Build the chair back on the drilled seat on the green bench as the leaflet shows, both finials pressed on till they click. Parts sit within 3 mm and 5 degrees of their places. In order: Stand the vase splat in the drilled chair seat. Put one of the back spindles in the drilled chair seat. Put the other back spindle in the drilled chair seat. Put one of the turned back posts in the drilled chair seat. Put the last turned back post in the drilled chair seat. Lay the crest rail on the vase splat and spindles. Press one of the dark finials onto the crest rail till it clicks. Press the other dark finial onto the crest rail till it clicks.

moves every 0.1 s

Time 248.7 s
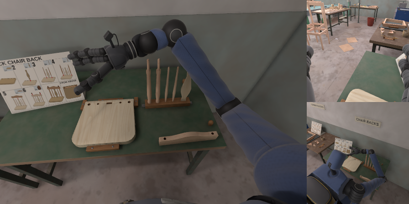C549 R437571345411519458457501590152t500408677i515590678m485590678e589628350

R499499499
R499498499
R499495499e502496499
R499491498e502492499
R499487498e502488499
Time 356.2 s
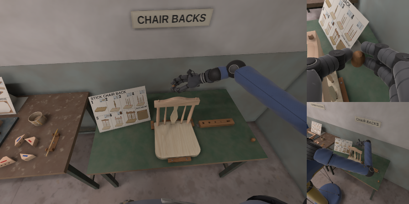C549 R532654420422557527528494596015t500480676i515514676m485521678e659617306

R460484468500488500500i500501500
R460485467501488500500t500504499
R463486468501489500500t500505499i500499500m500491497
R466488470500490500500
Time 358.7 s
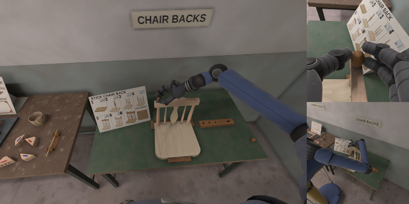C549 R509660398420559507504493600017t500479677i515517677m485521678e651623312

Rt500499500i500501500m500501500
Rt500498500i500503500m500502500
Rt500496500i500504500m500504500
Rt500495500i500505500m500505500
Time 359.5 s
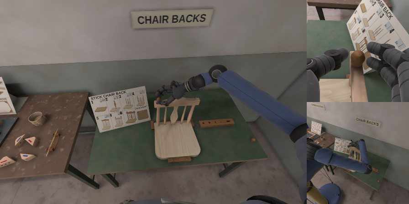C549 R509661398420559507504493600032t500472677i515525678m485527679e651623312

R499497498
R499490499i500501500
R499482501
R500481509
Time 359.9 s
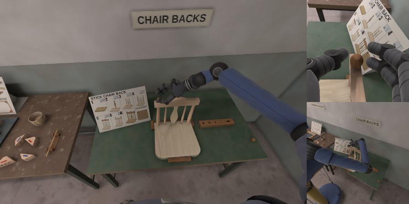C549 R509656399420559507504493600032t500472677i515526678m485527678e651622313

R501485517
R501496517
R501504511
R500510504
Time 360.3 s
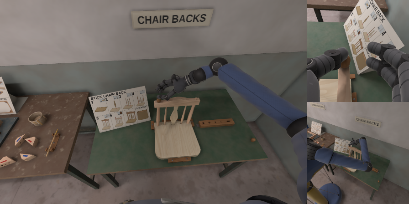C549 R510655405420559507504493600032t500472677i515526678m485527678e649620317

R500510500t500500499
R499510498
hold
Rt500497501
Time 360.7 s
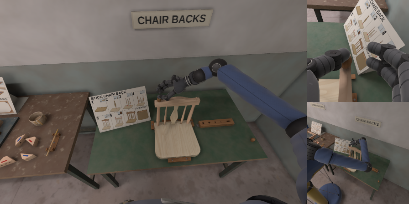C549 R510656406419558507504494600029t500474675i515526678m485527678e648621318

Rt500497502
Rt500496502
R499502498
R499497497t500495503
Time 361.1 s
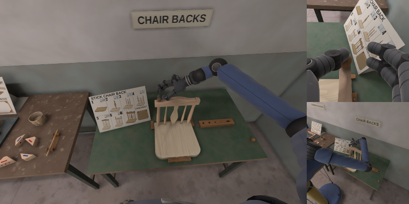C549 R511656406419559506504494600031t500473676i515526678m485527678e648621318

R497494491
R496493483e509497493
R496499480
R497508483t500505499i500497500m500498500
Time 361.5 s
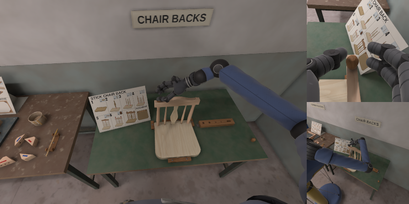C549 R510655400420559507504493600034t500469678i515526678m485527678e651620315

R498514489t500509499i500495500m500491501
R498515495i500495500m500495501
R498510499t500507499i500495500m500495500
Rt500503499i500498500
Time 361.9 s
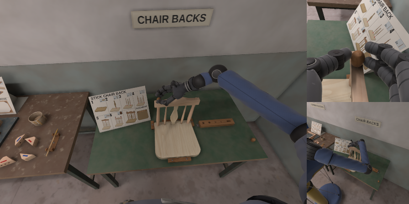C549 R509661398420559507504493600020t500478677i515520678m485522679e651623312

Rt500504498i500497499m500496498
Rt500507497i500496498m500493497
Rm500493498
Ri500497499
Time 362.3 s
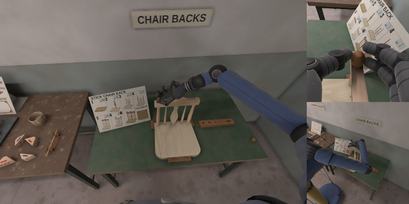C549 R509661398420559507504493600017t500480676i515517677m485521678e651623312

R499496499m500493498
R499493499
Ri500499500m500492498
R499496498t500506498
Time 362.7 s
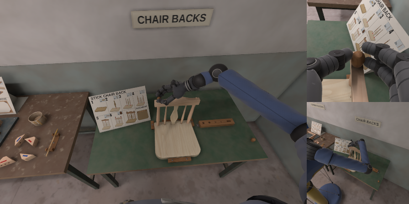C549 R509659398420559507504493600016t500480676i515516676m485521678e651622312

hold
hold
R499499499
R499501499t500502499m500497499
Rt500499500i500501500m500501500
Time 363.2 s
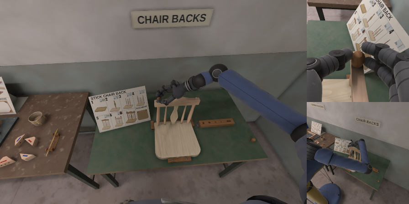C549 R509660398420559507504493600016t500480676i515515676m485521679e651622312

Rt500498500i500502500m500502500
Rt500497500i500504500m500503500
Rt500496500i500505500m500504500
Rt500492500i500510501m500507500
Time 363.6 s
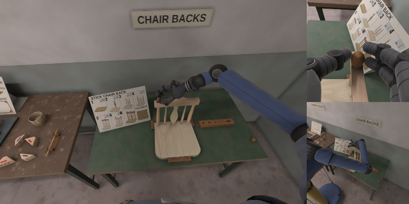C549 R509660398420559507504493600022t500477676i515518676m485524679e651622312

Ri500510501
R499499499t500494500i500508501m500503499
Ri500505501
R500498499
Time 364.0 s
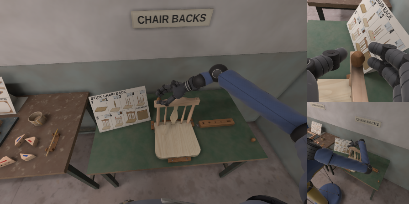C549 R509660398420559507504493600036t500470676i515528677m485529678e651622312

R506494498
R514488498
R525482496500502500500
R536480494500503500500
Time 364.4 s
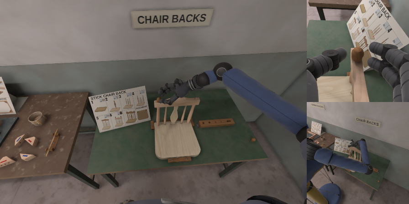C549 R516656398420559508505493600037t500469676i515529678m485529678e656619309

R545484490499506500500
R550490488499509500500
R553496485499511500500e541476450
R553499485500512501500
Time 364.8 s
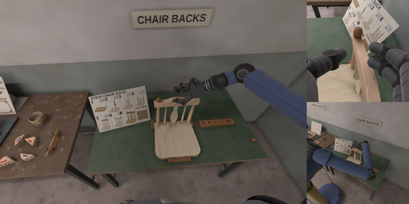C549 R536651393421560517517494598037t500469676i515529678m485529678e671610293

R552504486500512501500
R551509486499512501500
R550514487500512500500
R549519487500512500500
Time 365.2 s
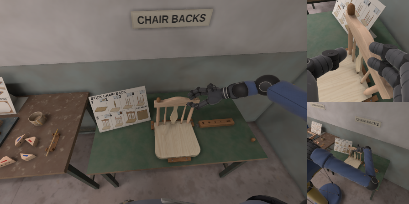C549 R558655389425559530534495594037t500469676i515529678m485529678e684599272

R547523486500512501500
R546525486500512501500
R546526487500512500500e515462470
R545526487500512500500
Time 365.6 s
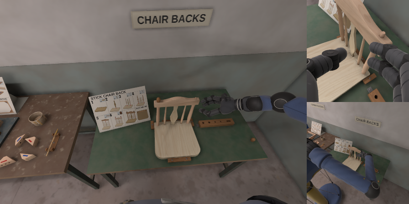C549 R578666384431559542550496587037t500469676i515529678m485529678e691584257

R545527487500512500500
R544527487500512500500
R546527487500512500500
R545526487500512500500
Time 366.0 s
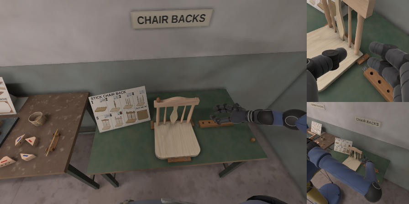C549 R598678380439559553564497577038t500469676i515529678m485529678e695571250

R544526487500512500500
R545527487499513500500
R545526488500513500500
R545526488500512500500
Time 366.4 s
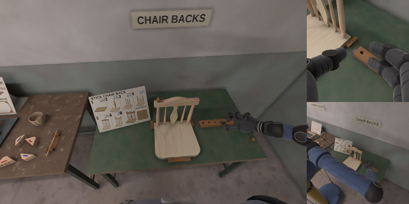C549 R615688376447559561575498566038t500469676i515529678m485529678e696564247

R544526488500512500500
R545527487500512499500
R545526487500512499500
R545526487500513500500
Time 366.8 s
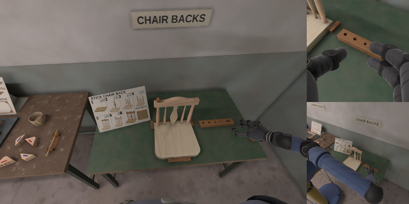C549 R638702371460560570586498551038t500469676i515529678m485529678e696563246

R544526488500513500500
R544527488500513500500
R544527488500512499500
R544526488500512499500
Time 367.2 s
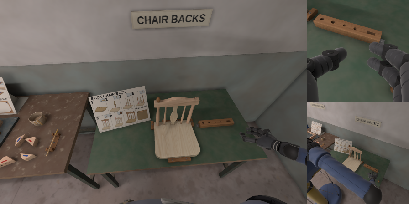C549 R655712367471560575593499537038t500469676i515529678m485529678e695568244

R544526488499512500500
R544526488499513500500
R542524489500512499500
R537522490500511499500
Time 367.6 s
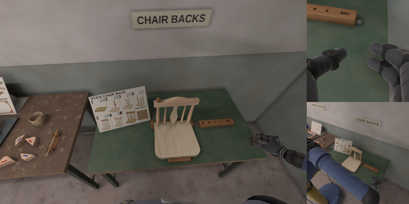C549 R677725362485560578598500519038t500469676i515529678m485529678e694575242

R528517492500508499500
R518510495500506500500
R509504497
R503500498
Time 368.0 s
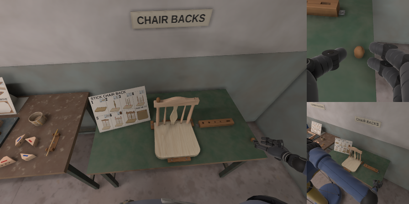C549 R686731360492560579599500510038t500469676i515529678m485529678e693580240

hold
hold
hold
hold
R499498500
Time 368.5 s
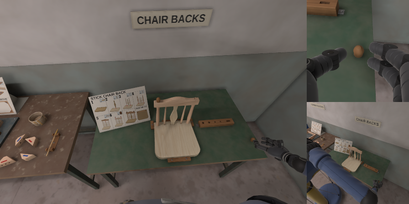C549 R686731360492561579599500510038t500469676i515529678m485529678e693580240

hold
R500498500
hold
hold
hold
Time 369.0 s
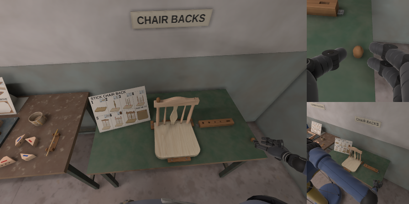C549 R687731360492561579599500510038t500469676i515529678m485529678e693580240

R499502503
R499507507
R499512512
R499513514t500503500i500498500m500498500
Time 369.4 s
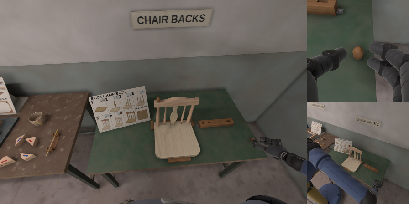C549 R687734363492561579599500510038t500469676i515529678m485529678e692585240

R498512513t500502500e494523504
R499510510
R498508508t500501500i500498500
R498507506t500504499i500496499m500497499
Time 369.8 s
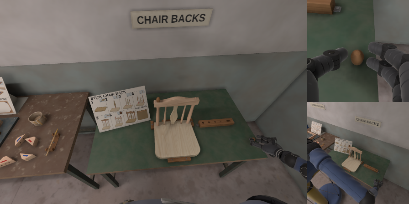C549 R686739368492560579599500510034t500471676i515527678m485527678e690592241

R499503504t500506500i500493500m500493500
R499500502t500509500i500496500m500490500
Rt500503501i500496501m500497501
Rt500503501i500496501m500496501
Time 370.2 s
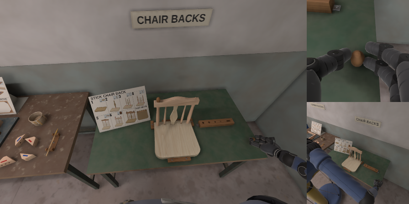C549 R686741369492561579599500510021t500478676i515522678m485521678e690595242

Rt500499500i500499500m500499500
Rt500503499i500499499m500497499
Rt500506498i500498498m500495498
Rt500508497i500496498m500494497
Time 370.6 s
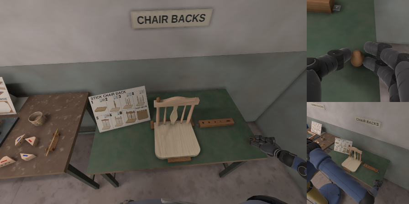C549 R686741369492561579599500510019t500478676i515519677m485521678e690594242

R499497500m500494498
R499490500m500493498
R498480500i500498500m500492498
R491469502500497499500t500505499
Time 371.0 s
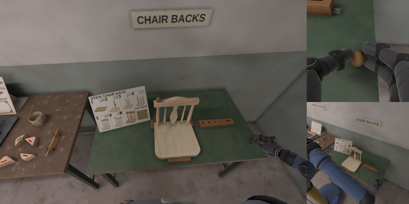C549 R686737370492561579600500510016t500480675i515516676m485521678e691591242

R482461505500494499500
R470461508500489500500
R461464511501486500500
R457467512501485500500
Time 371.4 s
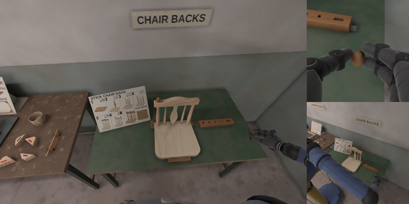C549 R674722373482560578597499523015t500480676i515515676m485521678e694578244

R456466513501484500500
R456467513500484500500
R456467514500483500500t500506498i500499500m500491497
R456466514500483501500
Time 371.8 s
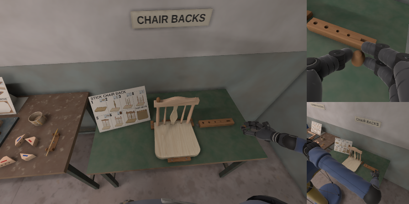C549 R656709379466560572590497544015t500480676i515515676m485521678e695571246

R456467513500484501500
R456466513501484500500
R456466513501484500500
R457467513500484500500
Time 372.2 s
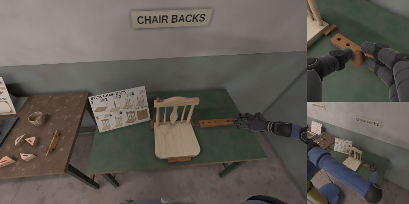C549 R637695384451560564578497563015t500480676i515514676m485521678e695568248

R456467514500484500500
R456467514500484500500
R455466514500484500500
R455467513500484500500
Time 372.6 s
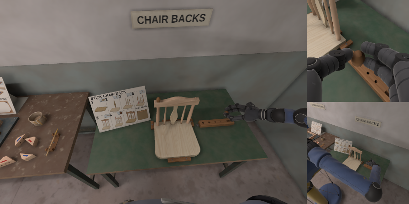C549 R619682389438560551562496579015t500480676i515514676m485521678e694573251

R455466514501484500500e493524521
R455466514500483500500e491526526
R455466514500484500500
R455467514500484500500
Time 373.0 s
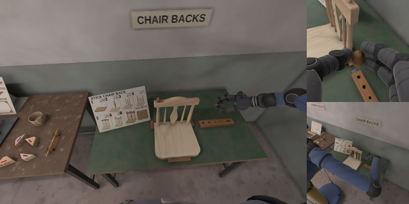C549 R601669395429560537543495590015t500480676i515514676m485521678e691582260

R454466515500484500500
R454466515500484500500
R454467514500484500500
R456468513500485499500
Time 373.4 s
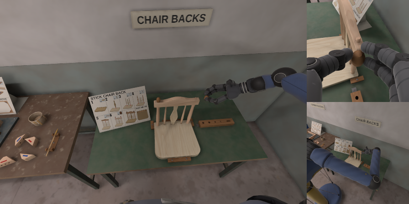C549 R582655400422559521521494597015t500480676i515514676m485521678e684593277

R460471512500486499500
R470477509500489500500
R479484506500492500500
R488491502
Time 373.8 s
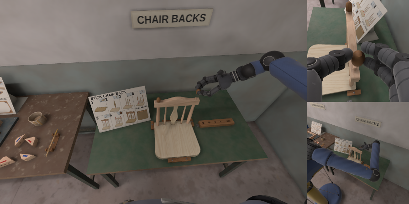C549 R570646404420560508506493600015t500480676i515514676m485521678e677597292

hold
hold
hold
hold
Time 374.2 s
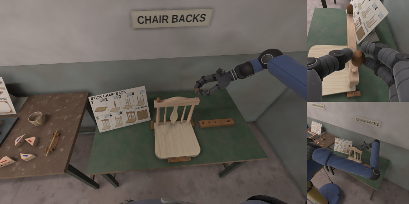C549 R568646404420560507505494600015t500480676i515514676m485521678e676597294

hold
hold
R499499498
hold
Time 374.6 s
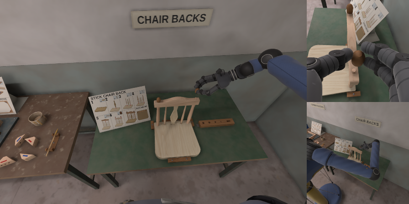C549 R568646404420560507505494600015t500480676i515514676m485521678e676597294

hold
hold
R499506499e500499500
R500513498
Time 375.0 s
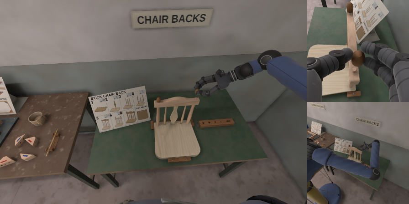C549 R569648404420560507505494600015t500480676i515514676m485521678e676597294

R502519497
R502522497
R501518498
R500514498
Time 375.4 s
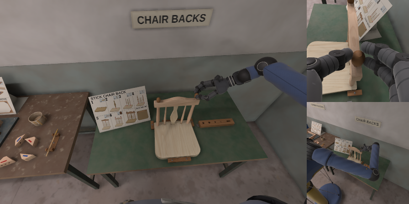C549 R570656403420560507504494600015t500480676i515514676m485521678e676599293

R499511498500500499500
R499509499t500504499m500492498
R499505499t500501499m500497499
R499501499t500499500i500501500m500501500
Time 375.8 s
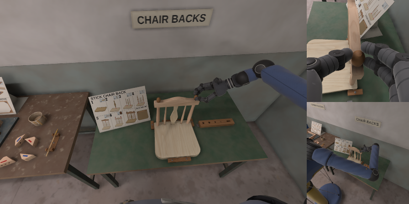C549 R570660403420560507504494600016t500479676i515514676m485521678e675601293

Rt500498500i500503500m500502500
Rt500497500i500504500m500504500
Rt500496500i500505500m500504500
Rt500495500i500508501m500504500
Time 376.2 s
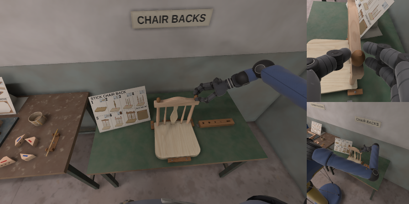C549 R570660403421560507504494600023t500476676i515518676m485525679e675601293

Ri500508501
Rt500497500i500506501
Ri500504501m500500499
R499497499
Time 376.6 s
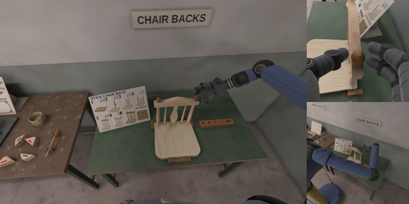C549 R570660403421560507504494600031t500472676i515525677m485527678e675601293

R499490499
R499482501
R500481509
R500486518
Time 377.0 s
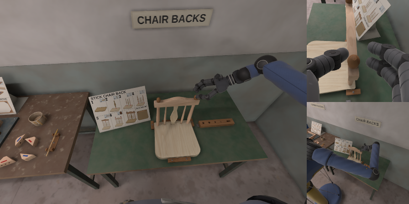C549 R570654406421560507504494600031t500472676i515526678m485527678e675599295

R500496517
R500504511
R500510504
R499510500
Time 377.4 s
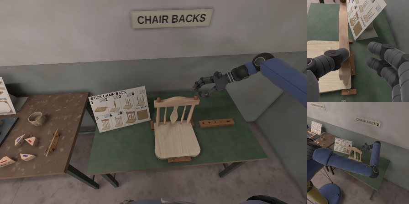C549 R570656411420560507504494600030t500473675i515526678m485527678e672600299

R499510497t500499501
hold
Rt500496502
hold
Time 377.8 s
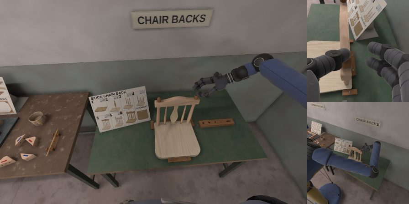C549 R571656412420560506504495600028t500475675i515526678m485527678e672601300

R498507499t500494503
R498503498
R498498497t500494503
R497494491
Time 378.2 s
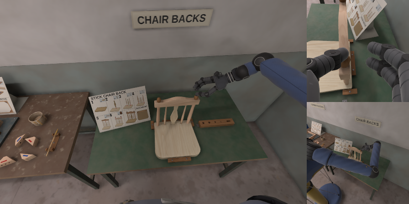C549 R571655411420560506504495600033t500471677i515526678m485527678e672600300

R496493484t500496502
R496498480
R497507481t500504499i500499500m500499500
R497513488t500510498i500496500m500491500
